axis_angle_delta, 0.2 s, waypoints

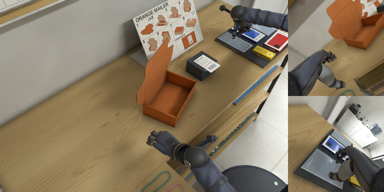R 437 -622 917, 0 -2 -100, -35 -94 2, 43, tips 15 14 125, 24 81 126, 6 63 125, -10 40 66, -22 39 60. L 507 265 965, 22 -11 -97, -88 41 -25, 84, tips 15 3 124, 21 -96 125, 4 -96 125, -13 -97 122, -28 -96 107. Base. Camera 348 742 1855, 29 -58 -76, -89 -45 0

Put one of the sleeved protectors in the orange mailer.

right position: 0.1 0.0 -0.1; gripper: 2.0; thumb: 0.0 1.3 0.0; index: 0.0 -1.3 0.0; middle: 0.0 -1.2 0.0; ring: 0.0 0.0 0.0; little: 0.0 0.0 -0.1
left position: 0.0 0.0 0.0; gripper: 8.4; thumb: 0.0 0.0 0.0; index: 0.0 0.1 0.1; middle: 0.0 0.1 0.0; ring: 0.0 0.0 0.0; little: 0.0 -0.2 -0.1
base: 0.0 0.0 0.0
